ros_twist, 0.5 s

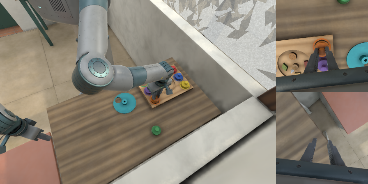R 657 73 99, 0 0 -100, -5 -100 0, 38. L 271 587 70, 0 0 -100, 69 -72 0, 22. Base. Camera 681 547 804, -49 -9 -87, -23 97 3

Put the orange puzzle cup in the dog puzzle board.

right_twist: {linear: {x: 0.000, y: 0.000, z: 0.000}, angular: {x: 0.00, y: 0.00, z: 0.00}}
right_gripper: {position: 0.038}
left_twist: {linear: {x: -0.001, y: 0.001, z: -0.008}, angular: {x: 0.00, y: 0.00, z: 0.00}}
left_gripper: {position: 0.018}
cmd_vel: {linear: {x: 0.000, y: 0.000}, angular: {z: 0.000}}
